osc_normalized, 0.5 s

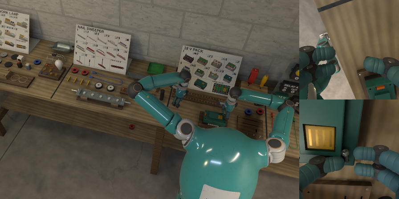R 413 -27 67, 5 1 -100, 99 14 5, 11, tips 0 -15 129, 12 13 130, -12 13 131. L 343 282 173, 0 0 -100, 93 -37 0, 33, tips 0 26 129, 12 -24 131, -12 -24 131. Base. Camera -786 299 1485, 64 10 -76, 22 -97 6

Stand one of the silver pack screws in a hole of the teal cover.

[0.014, -0.002, -0.007, 0.000, 0.000, 0.000, 0.89, 0.000, 0.008, 0.000, 0.000, -0.009, 0.000, 0.000, -0.013, -0.001, 0.000, 0.000, 0.000, 0.000, 0.000, 0.000, 0.46, 0.000, 0.000, 0.000, 0.000, 0.000, 0.000, 0.000, 0.000, 0.000, 0.000, 0.000, 0.000]
